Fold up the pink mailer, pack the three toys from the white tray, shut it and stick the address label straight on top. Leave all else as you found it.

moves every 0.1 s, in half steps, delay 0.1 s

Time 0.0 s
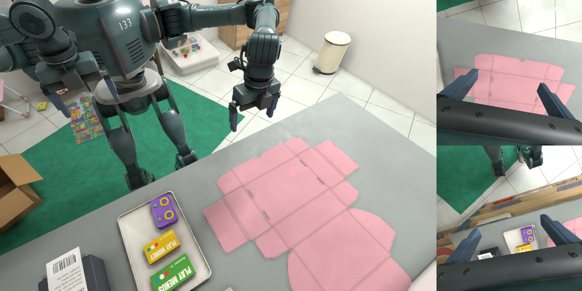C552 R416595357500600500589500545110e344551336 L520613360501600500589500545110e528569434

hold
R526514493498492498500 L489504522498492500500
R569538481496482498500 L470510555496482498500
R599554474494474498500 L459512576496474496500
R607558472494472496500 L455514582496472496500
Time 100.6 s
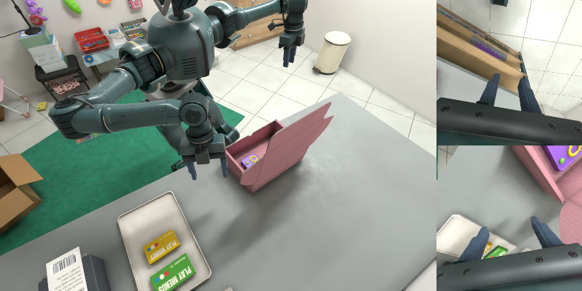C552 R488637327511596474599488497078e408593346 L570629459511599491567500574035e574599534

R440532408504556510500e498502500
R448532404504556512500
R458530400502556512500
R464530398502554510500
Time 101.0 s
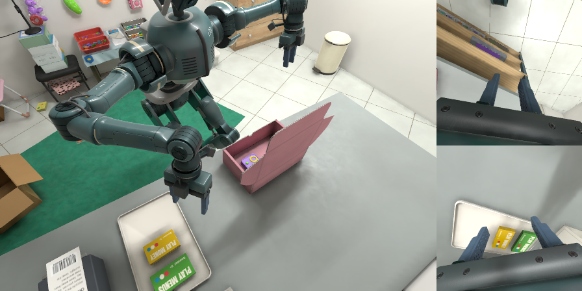C552 R477643310495597476592495462078e407595346 L570629459511599491567500574035e574598534

R472526395500550508500
R478520395498548508500
R488514409498540504500
R493510426498530502500
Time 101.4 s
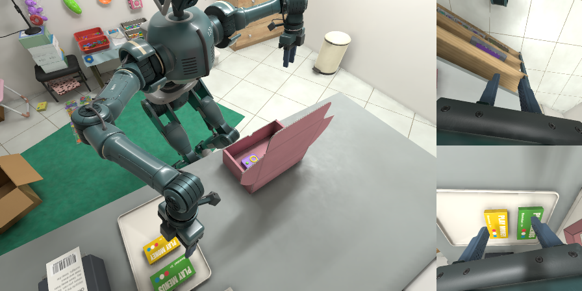C552 R469649285479596483568501427078e420596343 L570629458511599491567500574035e574598534

R497508434496526500500
R500506452496518500500
R503502478
R502498494498500500500
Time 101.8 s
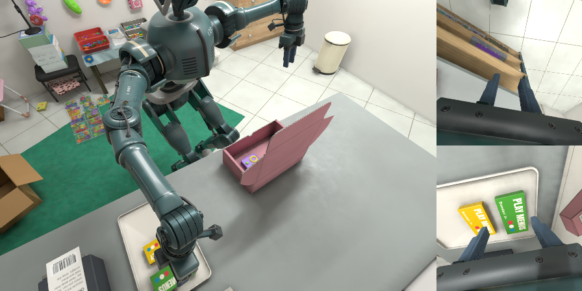C552 R468651274477596486555501416078e437599343 L570629458511599491567500574035e574598534

hold
R502500500500500500497
R496512494500500500497
R491532486
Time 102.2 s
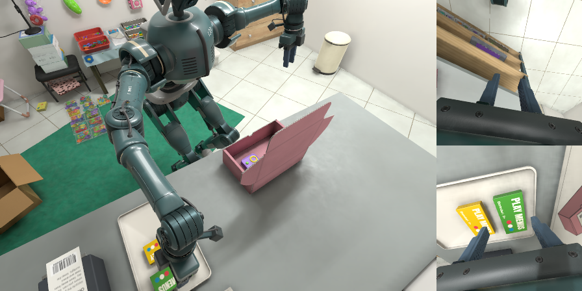C552 R468651274477596485555500416075e438599344 L570629459511599491567500574035e574598534

R489544484
R490544488
R492530498
R494514504
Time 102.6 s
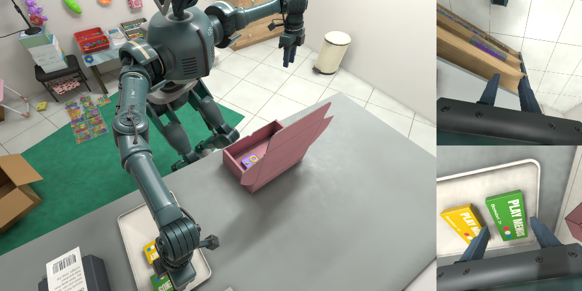C552 R466658271477596485555500416075e440604344 L570629458511599491567500574035e574598534

R496508506
R498510504
R500512502
hold
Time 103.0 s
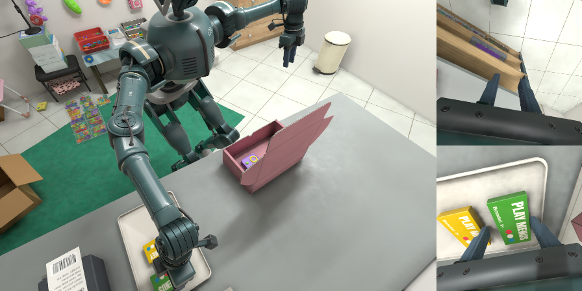C552 R465662272477596485555500416075e437604343 L570629459511599491567500574035e574598534

hold
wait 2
R500500500500498500460
R500500500500498500460
R498500500500500500460
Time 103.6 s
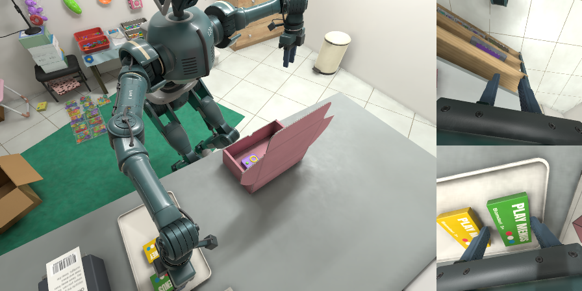C552 R465662272477596485555500417072e437605343 L570629459511599491567500574035e574598534

R498500500500502500460
R500500500500500500460
R500500500500500500490
R502492500500500500490
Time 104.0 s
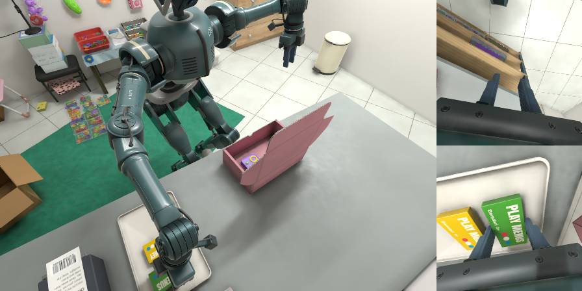C552 R465662272477596485555500417054e436605343 L570629459511599491567500574035e574598534

R504468502500500500490
R510446508500498500500
R511450528498490498500
R512466547498482498500
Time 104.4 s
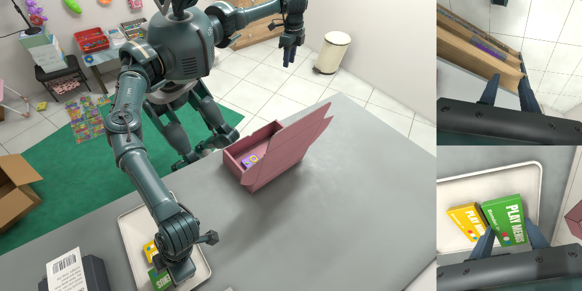C552 R467655273477596484557500418054e436602343 L570629459511599491567500574035e574598534

R510478558498480498500
R515476567498476498500
R523466585496470498500
R530458603496464498500
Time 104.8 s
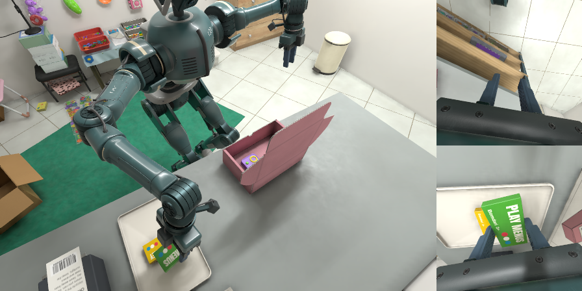C552 R469649286482596478570497428054e421597343 L570629458511599491567500574035e574598534

R536456612496460498500
R540458612496460500500
R546460610496462502500
R552462610498462502500
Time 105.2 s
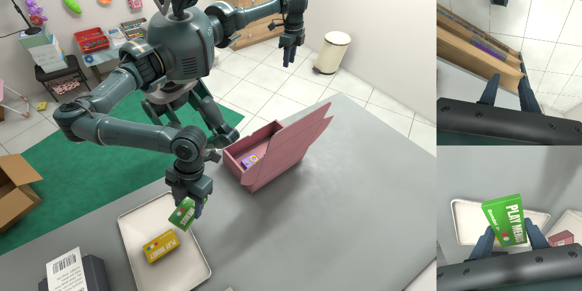C552 R477640309490595470587493451054e410595345 L570629458511599491567500574035e574598534

R558468608500462502500e524474501
R566472607500460504500e540466502
R574476603500458504500
R582482599500456504500
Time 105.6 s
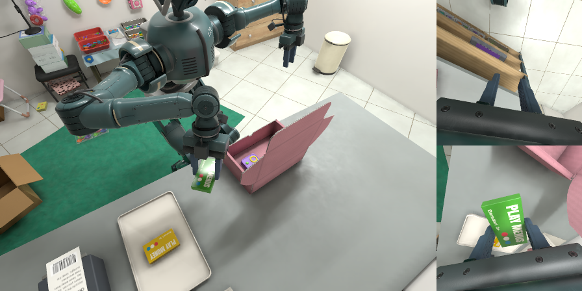C552 R490633331497594466597495477054e415590345 L570629459511599491567500574035e574598534

R590490592502456504500
R597498582502456506500
R605504572504454506500
R610510564504454504500e597490520
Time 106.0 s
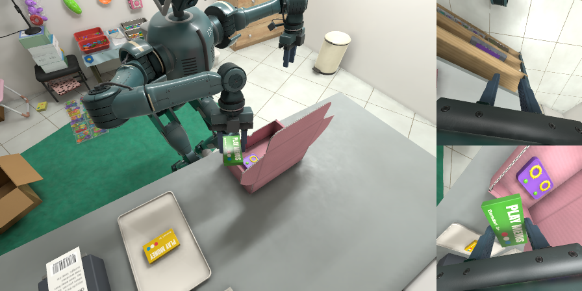C552 R509631350504594467600499510054e432585346 L570629458511599491567500574035e574599534

R616518557504454502500
R618524549504452502500
R621530539506452502500
R605528528506458500500
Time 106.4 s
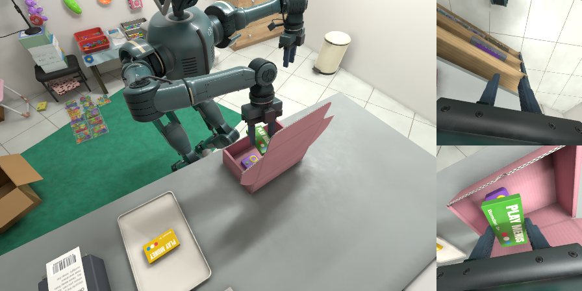C552 R533635361511596473590501543054e453585351 L570629459511599491567500574035e574598534

R561516514504474498500
R520504503
hold
hold
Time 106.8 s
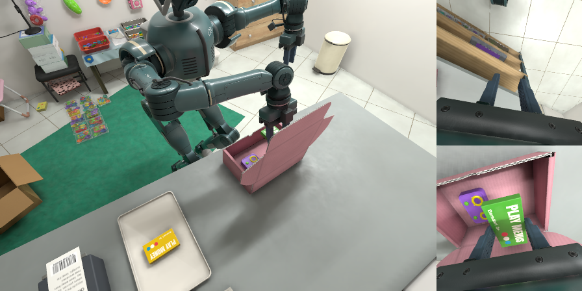C552 R545638364516596478583500557054e464588355 L570629458511599491567500574035e574598534

R500536498
R498570496500498500500
R498588496
R500582498
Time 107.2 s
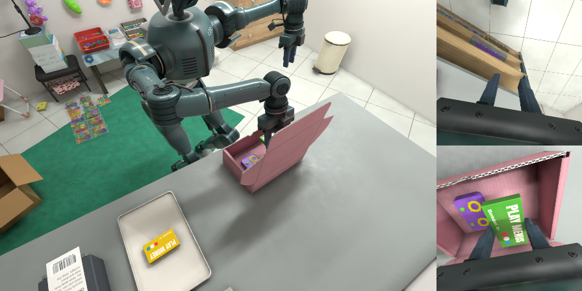C552 R544648364516596478582500557054e464592354 L570629458511599491567500574035e574598534

R500560500
R500538500
R500526500
R500524500
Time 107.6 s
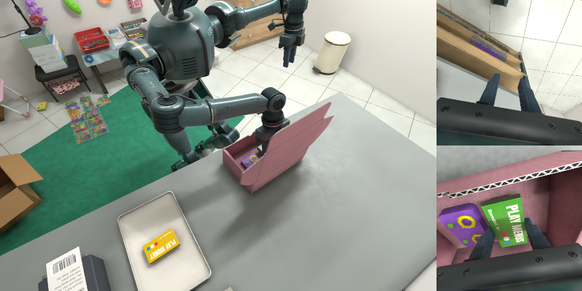C552 R545659363516596478582500557054e464598353 L570629459511599491567500574035e574598534

R500514500
hold
hold
R500500500500500500514
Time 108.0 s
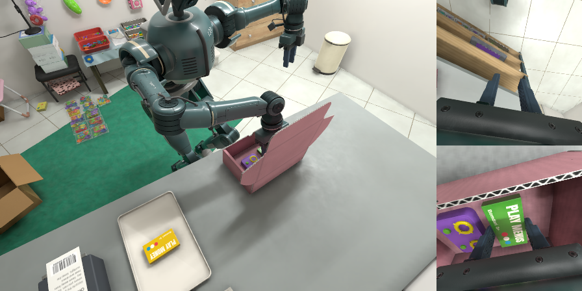C552 R545662364516596478582500557054e464600353 L570629459511599491567500574035e574598534

hold
hold
hold
R500492500
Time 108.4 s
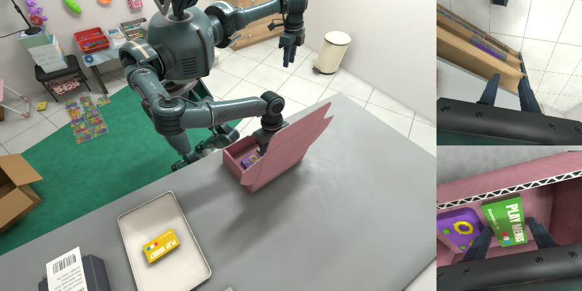C552 R545662364516596478582500557068e464600353 L570629459511599491567500574035e574598534

R500454500
R500412500
R500390500e496442510
R492394496498502500500
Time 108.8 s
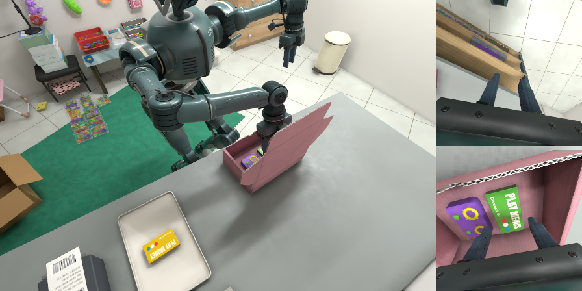C552 R545650364516596478582499557068e464595353 L570629459511599491567500574035e574598534

R459426476496512498500
R420466453494524496500
R396488438494530492500
R396494438494532492500
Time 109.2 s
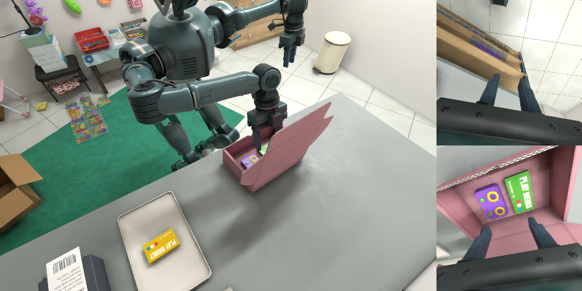C552 R533637357516595473588499547068e455587351 L570629458511599491567500574035e574599534

R396496436496534492500
R398500436496536492500
R399504432498540490500
R401508432500542492500e402516494
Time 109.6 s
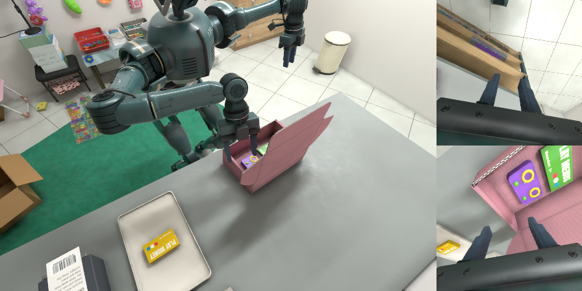C552 R511636343515593466597493524068e433589345 L570629458511599491567500574035e574599534

R403514428502546494500e412516500
R405518424504548494500
R411522422506552496500
R413526418508556498500
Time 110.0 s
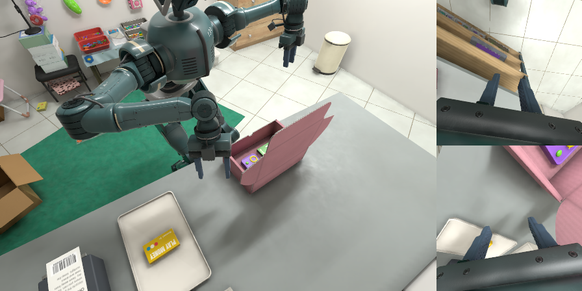C552 R491639328508593464599488490068e413593345 L570629459511599491567500574035e574599534

R419528417508556500500
R419528415510558502500
R423528413510560504500
R423528411510562508500e506502498
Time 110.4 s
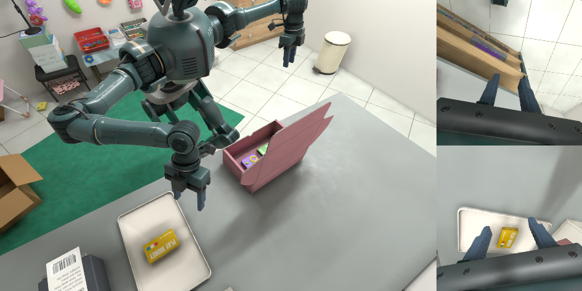C552 R473645310494595471585490449068e404598346 L570629459511599491567500574035e574599534

R427526411510562510500e526498493
R435522417510558510500e536502491
R460516448506536506500e528502493
R487506481
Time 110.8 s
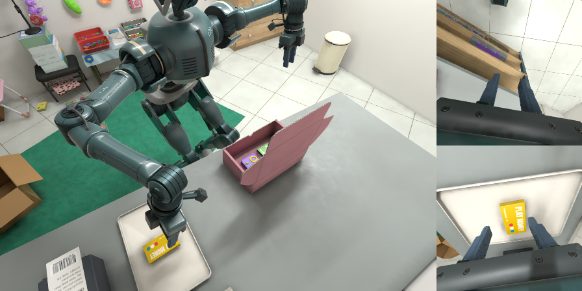C552 R459650292478596485556500417068e409599345 L570629458511599491567500574035e574599534

hold
R502498500
hold
hold
R494520488500500500504
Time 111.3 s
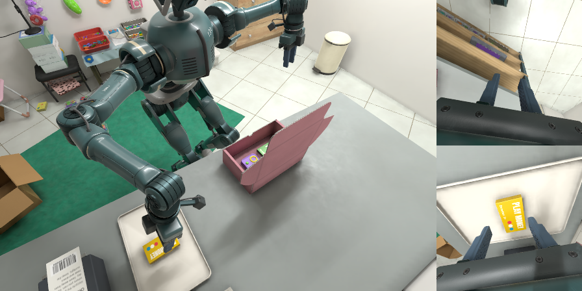C552 R458651292477596485555500416068e410599345 L570629458511599491567500574035e574599534

R489540478
R491544480
R494534492
R496528498
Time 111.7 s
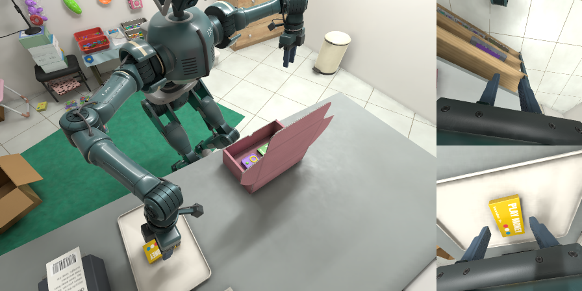C552 R456657288477596485555500416072e411601344 L570629458511599491567500574035e574599534

R496528498
R498518498
hold
hold
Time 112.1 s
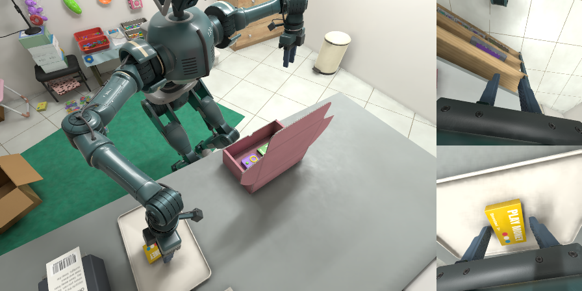C552 R456662288477596485555500416072e411602344 L570629458511599491567500574035e574599534

hold
hold
hold
R500500502
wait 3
R500500500500500500460
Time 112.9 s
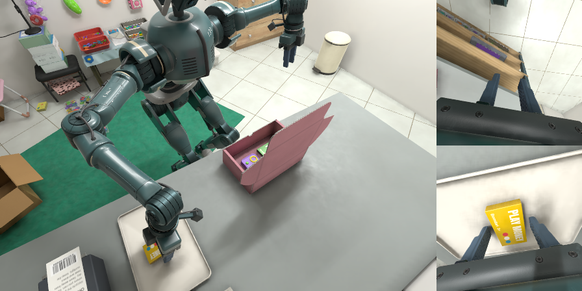C552 R456662288477596485555500416072e410602344 L570629459511599491567500574035e574599534

R500500500500500500460
R500500500500500500460
R500500500500500500460
R500500500500500500460
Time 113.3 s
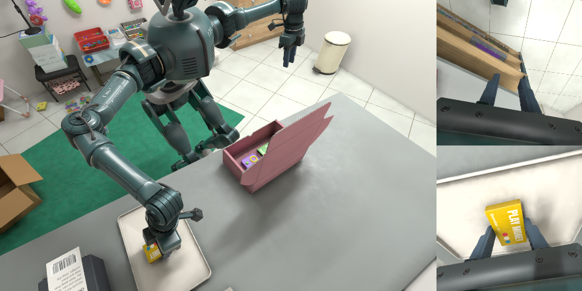C552 R456662288477596485555500416052e410602344 L570629459511599491567500574035e574599534

R500500500500500500490
R502484502500500500490
R506456504500500500490
R525444525496490496500
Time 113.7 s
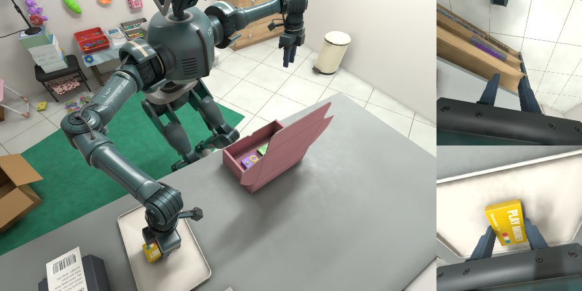C552 R456660288477596485555500416051e410602344 L570629458511599491567500574035e574599534

R554454558494472488500
R571464585493458484500
R574466593491452486500
R574464595490448488500e486488505
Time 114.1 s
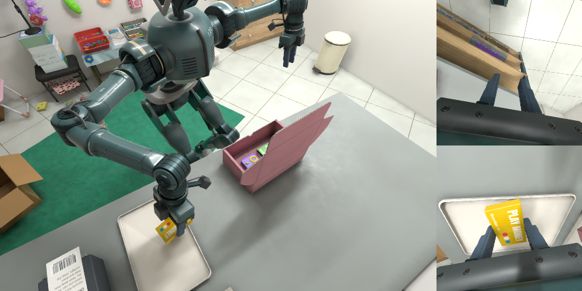C552 R467650301489597476572491431051e405600345 L570629458511599491567500574035e574599534

R574462597492444490500e494484504
R574462597494440494500e508482500
R576464597494436500500
R580464593494436504500
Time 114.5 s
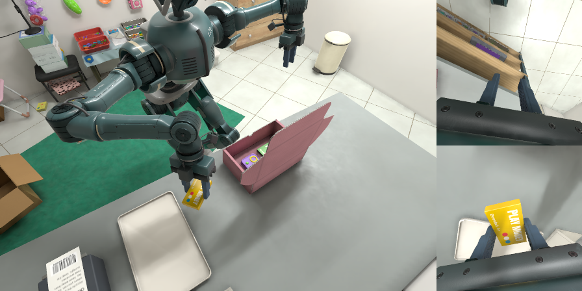C552 R483642322506595469593483467051e404597346 L570629458511599491567500574035e574598534

R585468589496438506500
R593474586498440508500
R597480580500444510500e594468498
R601486572500450512500e602468504
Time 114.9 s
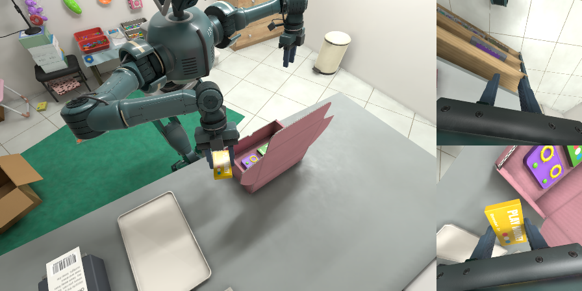C552 R502636340515595471599488511051e417592345 L570629459511599491567500574035e574599534

R605490566500454510500e610474512
R610496562500460508500
R612498559498466508500
R612500555498470508500
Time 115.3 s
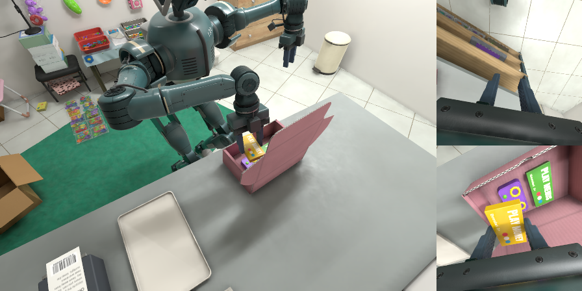C552 R524634354516596476591496542051e440587347 L570629458511599491567500574035e574599534

R614502553498472506500
R586504539498480504500
R543502520
R510500502500498498500
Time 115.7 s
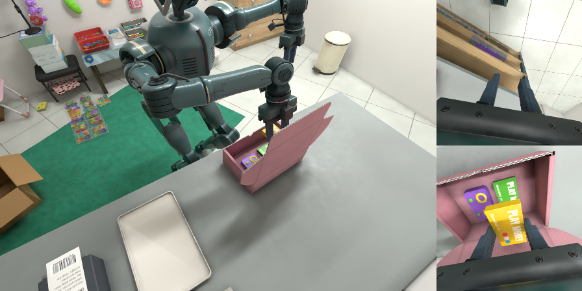C552 R544635364515596477582501557051e463586355 L570629459511599491567500574035e574599534

hold
hold
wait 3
R500500498
hold
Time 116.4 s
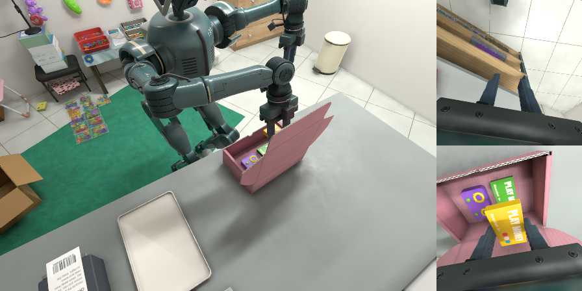C552 R545635364516596478582500557051e463586356 L570629459511599491567500574035e574599534

hold
hold
R500534500
R500570502
R500588502
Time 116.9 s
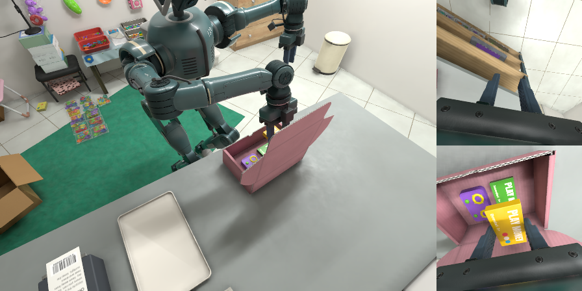C552 R545640364516596477582500557051e463588355 L570629459511599491567500574035e574599534

R500582500
R500560500e502522496
R498538500
R500524502
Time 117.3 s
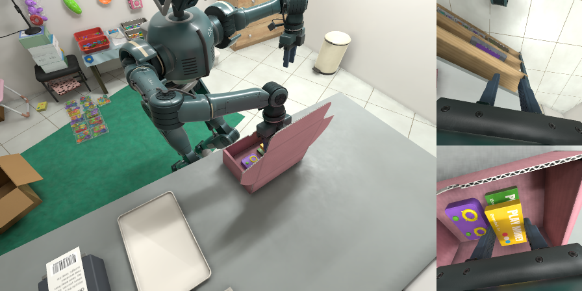C552 R545655364516596478582500557051e464595354 L570629458511599491567500574035e574599534

R500524500
R500516500
hold
hold
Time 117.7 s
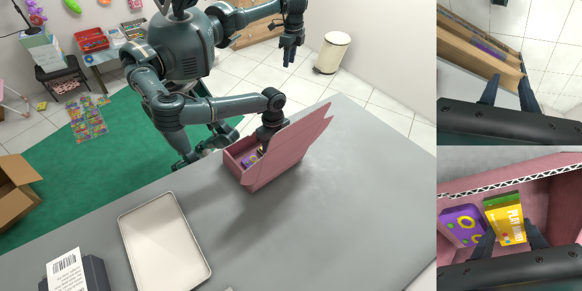C552 R545659364516596478582500557051e464597353 L570629458511599491567500574035e574599534

R500500500500500500513
hold
hold
hold
R500492500
